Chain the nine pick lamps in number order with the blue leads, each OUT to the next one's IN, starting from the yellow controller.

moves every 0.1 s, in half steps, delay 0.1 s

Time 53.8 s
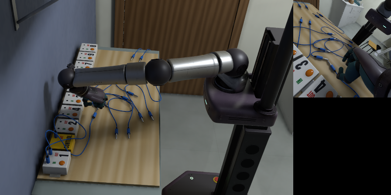C538 R463755559494598518595500531011t518529606i517565608m506543574r490540566l479539560e525683525

R500514506509500503500t500498500i500502500
R499532510520500505500
R498560517531500511500i500501500
R496580518538498512500
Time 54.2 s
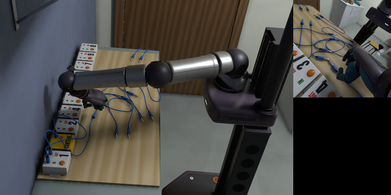C538 R463758560492597525595500530013t518527606i517567608m506543574r490540566l479539560e525686525

R498586517531498511500
R500578511523500508500
R500556506
R502534504
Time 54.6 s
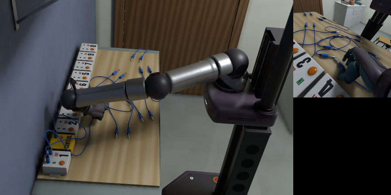C538 R462770563487591540595500531013t518527606i517567608m506543574r490540566l479539560e526697523

R503516503
hold
hold
hold
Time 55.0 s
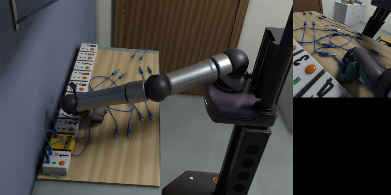C538 R462775563487590542595500531013t518527606i517567608m506543574r490540566l479539560e526701524

Rt500505500i500495500
hold
Ri501495500
Rt500502500i501495500
Ri501495500
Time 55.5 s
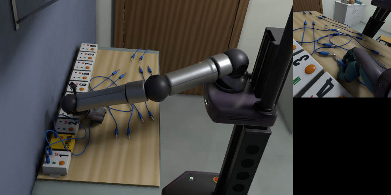C538 R462775563487590542595500531007t518531607i518563608m506543574r490540566l479539560e526701524

Rt500497500i500499500
Rt501505496i501494496m500500499r500500499l500500499
Rt501514492i502487491m500500497r500500497l500500497
Rt502521489i504481488l501500497
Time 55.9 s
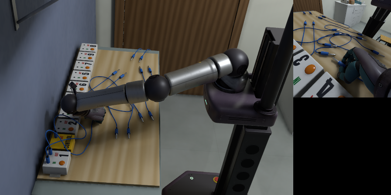C538 R462775563487590542595500531003t518532605i519558606m506543573r490540565l479539559e526701524

Rt502518491m500500497r500500497
Rt503518491m500500497r500500497l501501497
Ri504482489m500500497
Ri504482488m500500497r500500497l500500498
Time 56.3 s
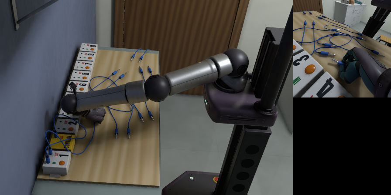C538 R462775563487590542595500531000t517535605i519557607m506543569r490540561l479540555e526701524

Rm500500497r500500497l500500498
hold
Rm500500497r499501498l500501498
hold
hold
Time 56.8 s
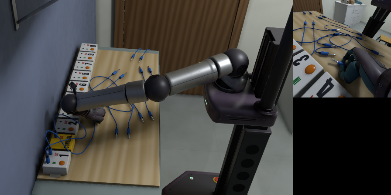C538 R462775563487590542595500531000t517535605i519557607m506543566r490540558l479540553e526701524

Rm500501499r500501499l500501499
R501492501
R503482500500498500500
R507466490500490500500m500501499r500501499
R514456477500482500500
